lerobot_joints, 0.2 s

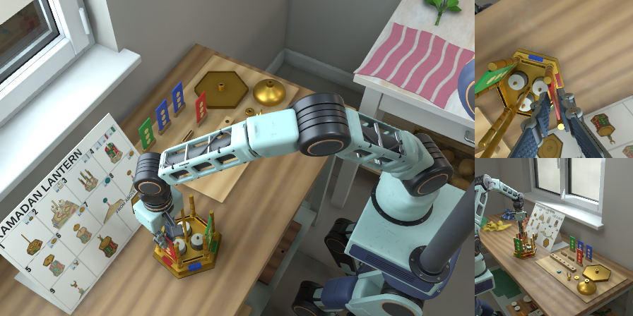R joints -50 44 -18 80 15 58 39, 491 358 137, 1 0 -100, 20 98 1, 15. Torso joints 343. Base. Camera 70 757 1242, 29 -51 -81, -87 -50 1
{"j1.pos": -49.6, "j2.pos": 44.0, "j3.pos": -18.4, "j4.pos": 80.3, "j5.pos": 15.1, "j6.pos": 57.6, "j7.pos": 39.4, "grip.pos": 11, "t1.pos": 343.2, "forward.pos": 0.0, "left.pos": 0.0, "turn_left.pos": 0.0}

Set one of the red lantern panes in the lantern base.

{"j1.pos": -49.7, "j2.pos": 44.0, "j3.pos": -18.5, "j4.pos": 80.3, "j5.pos": 15.0, "j6.pos": 57.7, "j7.pos": 39.5, "grip.pos": 13, "t1.pos": 343.2, "forward.pos": 0.0, "left.pos": 0.1, "turn_left.pos": 0.0}
